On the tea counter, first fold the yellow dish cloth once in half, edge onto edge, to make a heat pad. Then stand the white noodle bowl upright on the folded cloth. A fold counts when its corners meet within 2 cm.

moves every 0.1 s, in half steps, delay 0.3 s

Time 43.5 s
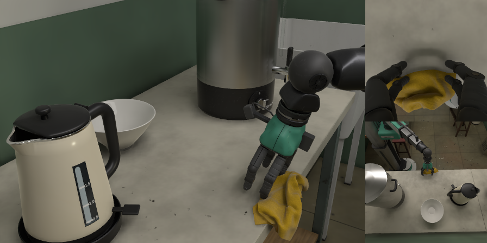C526 R539613416478597514555500584078t519453647i518547647m482549647r482454646e578554409

Rm500495501
hold
Rr500500501
R499500496499496502500m500494501
R497500497499488502500
R492502497499480502500
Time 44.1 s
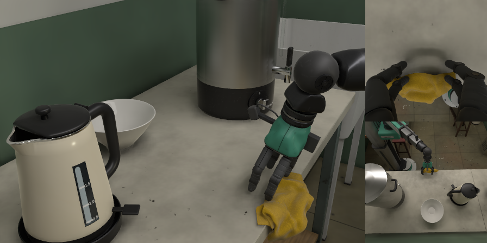C526 R540613415479597514555500584078t519453647i518547647m482548647r482454646e578554409

R488502498499472502500m500494500
R486502497500468500500r500500501
R484500496501466503500m500495501
R486500497501466503500r500499501
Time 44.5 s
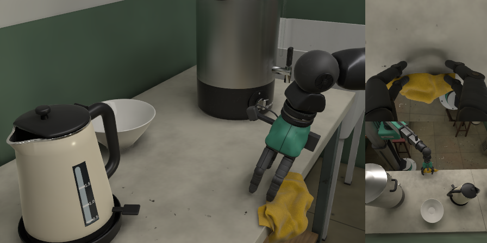C526 R540613415477597511543500590078t519453647i518547647m482546646r482454647e578554410

R485500499502468501500m500498501
R485500499502472501500
R490500499501476503500m500500501
R492500499499484502500m500501501
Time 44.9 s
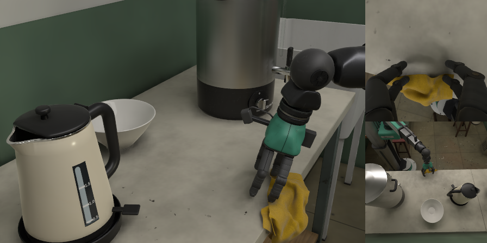C526 R537613414475597505521500598078t519453647i518547647m482543646r482454647e577554413

Rm500502502
Rm500503502
Rm500504501
Rm500505501
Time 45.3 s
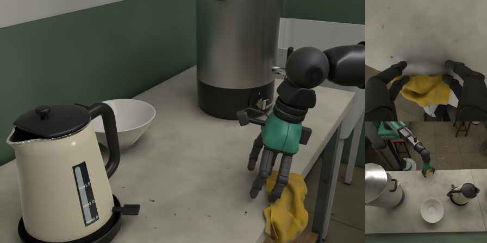C526 R536613414475597502510501600078t519453647i518547647m482542646r482453647e576554414

R498502499m500506501
R498502499499496502500m500506501
R500502500499494502500m500507501
R500502500499492502500m500507501
R501502498499490502500m500508501
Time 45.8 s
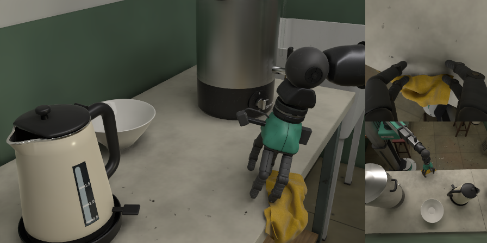C526 R536613414475597502509500600078t519453647i518547647m482543647r482454647e576554414

R501502498499488502500m500509501
R502500501499488502500
R502500501499490502500m500509501
R500502500499492502500m500509501
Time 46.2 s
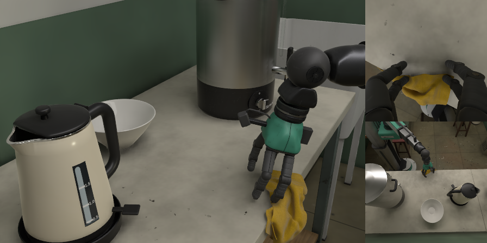C526 R537613413474597501503500600078t519453647i518547647m482544646r482453647e577554415

Rr500501500
Rm500509501
R499502504500498500500
hold
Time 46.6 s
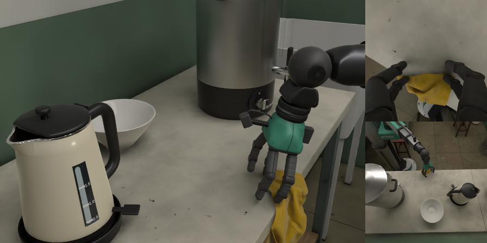C526 R537613413474597499498500600078t519453647i518547647m482546646r482453647e578554415

hold
hold
hold
Rr500502501
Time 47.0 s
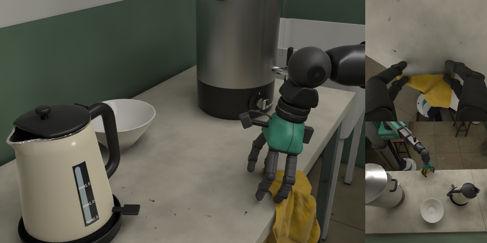C526 R537613413475597500498500600078t519453647i518547647m482546647r482452646e577554415

Rm500510501
hold
Rm500510500
Rr500503501
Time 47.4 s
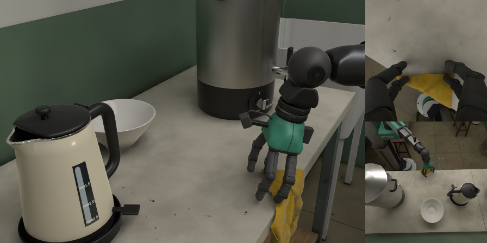C526 R537613413475597500498500600078t519453647i518547647m482546647r482452646e577554415

Rm500511500
hold
R499500502m500508501
R499498502
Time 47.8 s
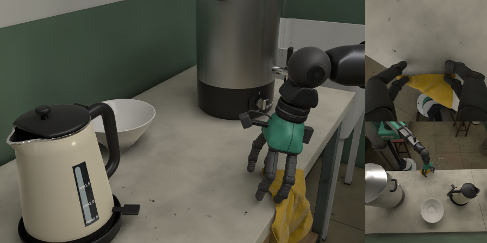C526 R537614413475597499498500600078t519453647i518547647m482548646r482453646e577554415

Rm500506501
Rm500503501r500503501
Rm500500501
Rm500498500r500503501
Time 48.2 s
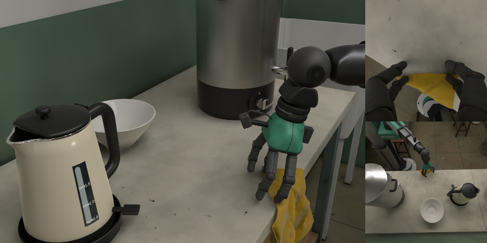C526 R537613413475597499498500600077t519454647i518547647m482553647r482453647e577554415

Rm500497500
R497500501m500496500
Rm500495500r500504500
R492500506499502502500m500494500
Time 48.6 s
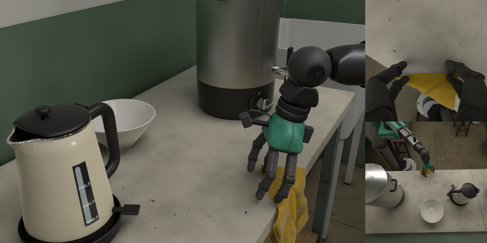C526 R537613413474597499498500600077t519454647i518547647m482553647r482453647e578554415

R486500510499506502500m500494500
R481500512500508500500m500495500
R478500513500510500500
R478500515500510500500r500499500
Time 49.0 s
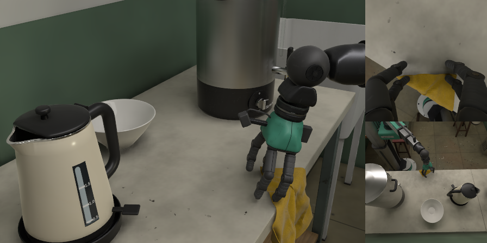C526 R536613414474597499500501600077t519454647i518547647m482548647r482456647e577554416

R479500516502510501500
R483500513502508501500
R487500508500506500500m500501500r500499500
hold
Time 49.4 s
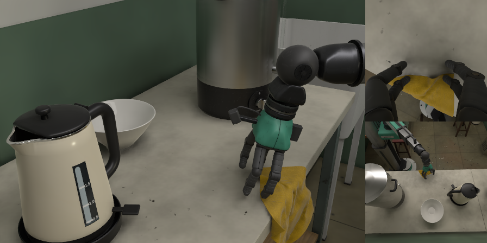C526 R531613417474597502507500600078t519453647i518547647m482544647r482455647e572554417

R497500501m500502500r500499500
hold
Rr500499500
Rm500502501
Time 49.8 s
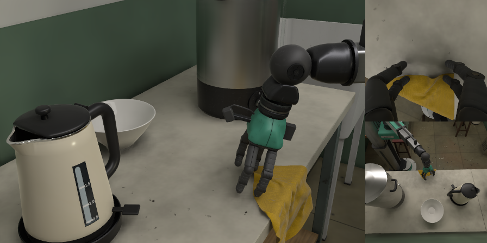C526 R530613418474597502509500600078t519453647i518547647m482545646r482454647e570554418

hold
Rr500499500
hold
Rm500502500
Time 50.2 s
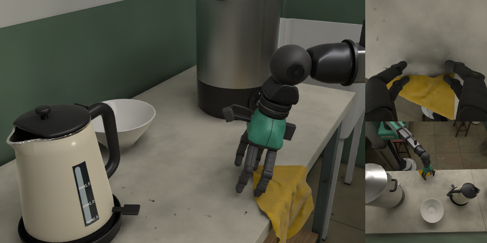C526 R530613418474597502509500600078t519453647i518547647m482546647r482454647e570554418

hold
hold
hold
hold
hold
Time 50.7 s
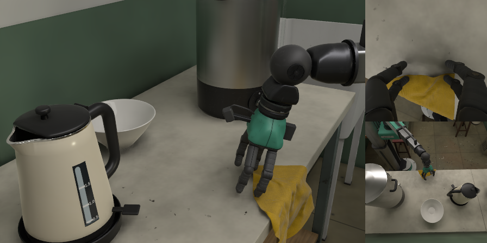C526 R530613418474597503509500600078t519453647i518547647m482547647r482454647e570554418

hold
R500502500m500501499
hold
hold
Rm500501500
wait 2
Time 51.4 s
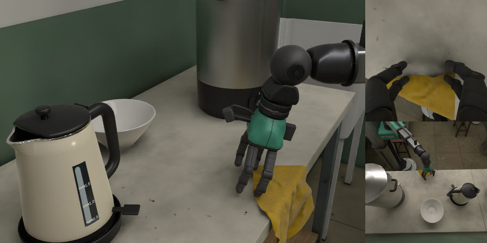C526 R530613418474597502509500600078t519453647i518547647m482547646r482454646e570554418

R494500506500502500500m500500501
R486500514500504500500
R478500520500504500500
R475500523499506502500
R472500524499506502500
R474502525500506500500m500502501
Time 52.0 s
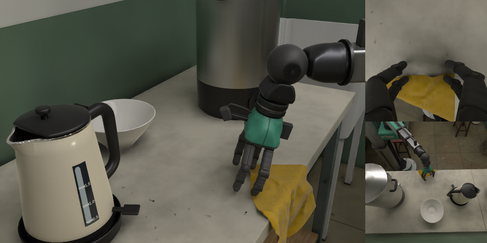C526 R527613421475597503511500599078t519453647i518547647m482546646r482452646e568554420

R477502522500504500500r500501501
R481500517499502502500m500503501r500502501
hold
Rm500503501r500504500
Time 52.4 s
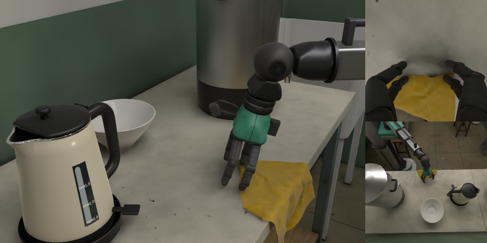C526 R523613425475597504516500599078t519453647i518547647m482545646r482452646e563554423

hold
Rm500503501
Rr500504501
R497502503499500502500m500504501
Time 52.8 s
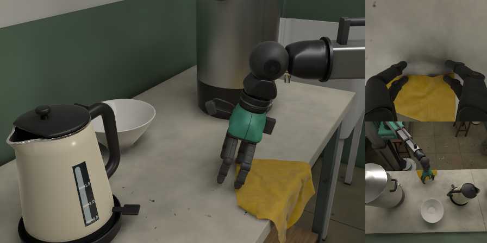C526 R522613426475597504516500599078t519454647i518547647m482546646r482452646e562554424

hold
hold
hold
hold
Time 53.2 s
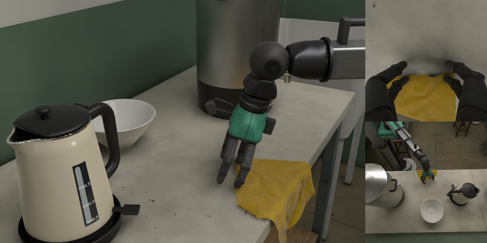C526 R522613426475597504516500599078t519454647i518547647m482546646r482453647e562554424

hold
Rr500504500
Rm500505501
R494500504499502502500
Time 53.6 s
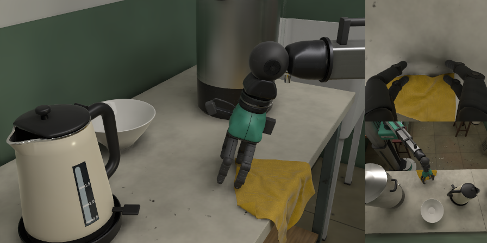C526 R522613426475597504516500599078t519454647i518547647m482546646r482453647e562554424

R484500509499506502500r500505501
R473500516499510502500
R464502519499512502500m500504501
R458502521499516502500m500502501r500502501
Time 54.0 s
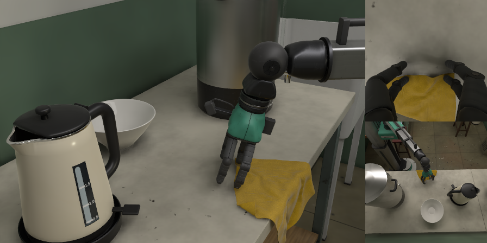C526 R521613427475597505518500598078t519454647i518547647m482547646r482454646e561554424

R455502524501516503500m500500501r500501501
R453500526501516503500
R451500525501518504500m500498501r500500501
R453502524501518504500m500497501
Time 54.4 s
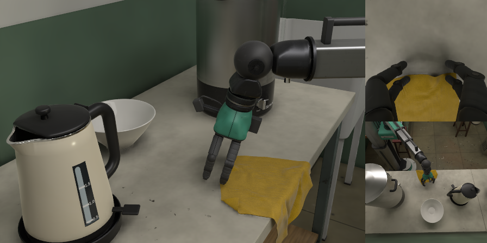C526 R514613431476597507529500596078t519454647i518547647m482551647r482456646e553554426

R456502522499518502500m500496501
R454502522499518502500m500495501r500499501
R451502523501516503500m500494501
R453502524501516503500m500494501
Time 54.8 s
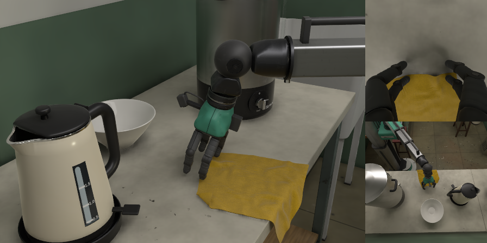C526 R505613436477597510541500591077t519454647i518547647m482551647r482455647e544554429

R455502524501518503500m500494501r500499501
R456502522501516503500r500499501
R464502519501512503500m500495501
R474502514501510503500r500499501
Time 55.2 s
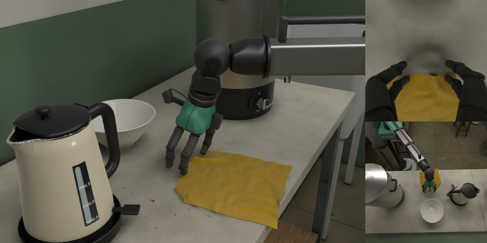C526 R496613440479597513552500585077t519454647i518547647m482548647r482454647e534554431

R482502508
Rr500498501
hold
hold
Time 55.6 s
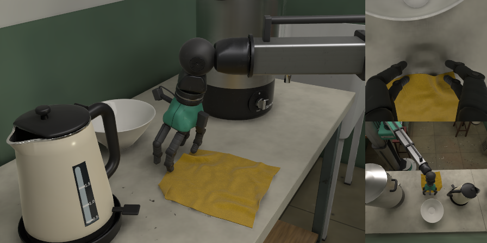C526 R492613442480597514558500582078t519453647i518547647m482547647r482454647e529554432

Rm500496500
R495500502
R495490502e504488501
R495474502r500499500e503474499
R497462501m500501500e503464499
R500468500m500503500r500501499e503468499
R500484500e503484499
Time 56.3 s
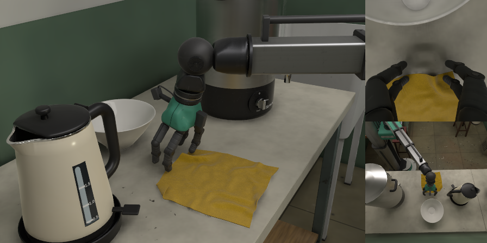C526 R491612443479597515558500582078t519453647i518547647m482543647r482452647e529552433

hold
hold
R513504488497498497500t500503500i500497500m500497500r500503500
R527504473494494494500t500512500i500489500m500488500r500512500
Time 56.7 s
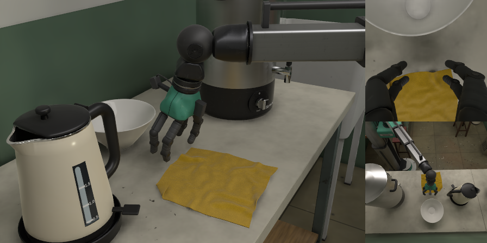C526 R491607443479597515558500581078t519453647i518547647m482545647r482453647e529547432

R539506463493492489500i500488500r500512500
R545506457492492487500t500512500i500488500m500488500r500512500
R547506453492490487500t500505500i500494500m500495500r500505500
R547504451490490486500t500505500i500495500m500495500r500505500
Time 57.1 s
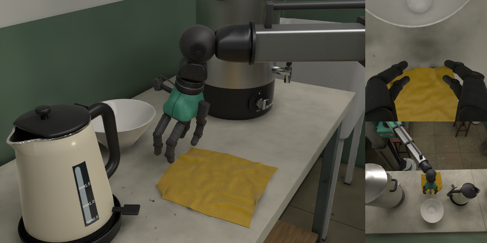C526 R495607439482598512556500583065t519460647i518541647m482540647r482460647e531547430

R549504452491490484500t500501500i500498500m500498500r500502500
R547504453493490485500t500506499i500491498m500491498r500509498
R537502462493492489500t500502500i500497500m500498500r500503500
R527500471494496492500t500505499i500493499m500493499r500506499
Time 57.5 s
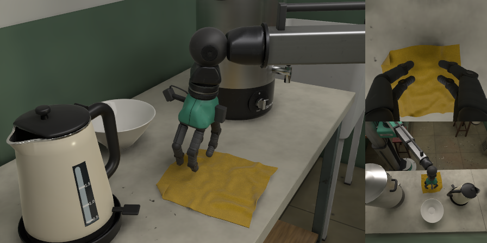C526 R505609428492600505550500587047t519469647i518532647m482531647r482468647e536547425

R515500486498498495500t500499501i500501501m500502501r500498501
R504500495t500499500
hold
Rt500499500m500502500
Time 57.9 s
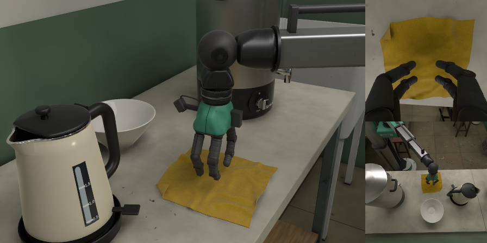C526 R513609421499600500545500589037t519473646i518526646m482526646r482473646e539548421

Ri500501500
R499500502498502499500
R499500504
R498500506500504500500
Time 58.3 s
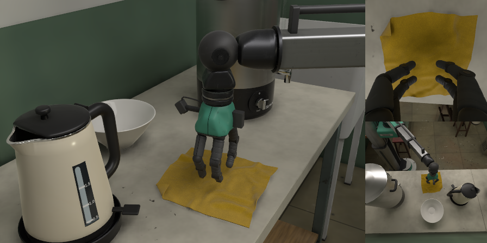C526 R513609421500600500545500589041t519471647i518528647m482529647r482471647e539548421

hold
R499500502500502500500
hold
hold
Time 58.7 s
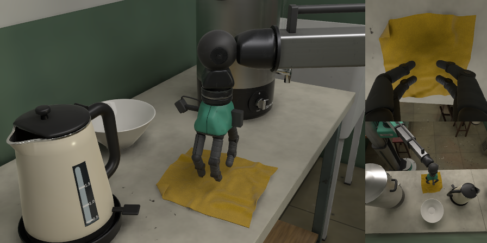C526 R513609422500600500547500588042t519471647i518529647m482529647r482471647e538548422

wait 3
R500502500
R500504500
R500506500
R500506500
R500506500
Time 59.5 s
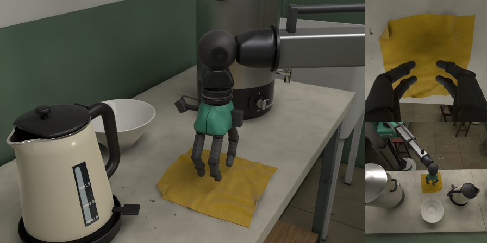C526 R513609422500600500547500588042t519471647i518529647m482529647r482471647e538548422

R500508500
R500508500
R500508500
R500510500
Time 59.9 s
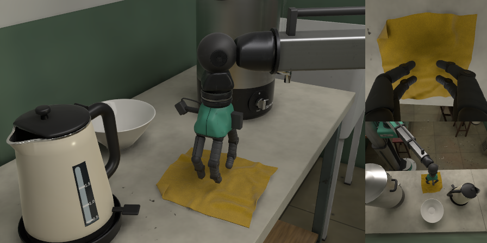C526 R513611422500600500547500588042t519471647i518529647m482529647r482471647e538549422

R500510500
R498510499
R500510500
R500510500
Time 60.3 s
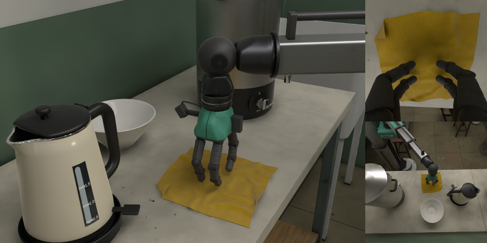C526 R513613422500600500547500588042t519471647i518529647m482529647r482471647e538552422

R500510500
R500500500e500500500
hold
hold
